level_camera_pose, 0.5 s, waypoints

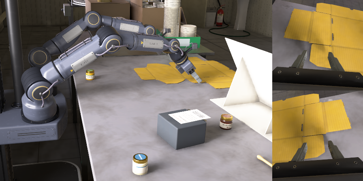R 303 508 1583, 63 74 23, 24 10 -97, 60. L 224 507 1910, 66 74 9, 24 -10 -97, 60. Base. Camera 532, 1 35 94, 100 -2 0
R576627646563574523524510403060 L556627727566574509524490403060 B500500500

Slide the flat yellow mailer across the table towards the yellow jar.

R576629646563574523524510403060 L556629727566574509524490403060
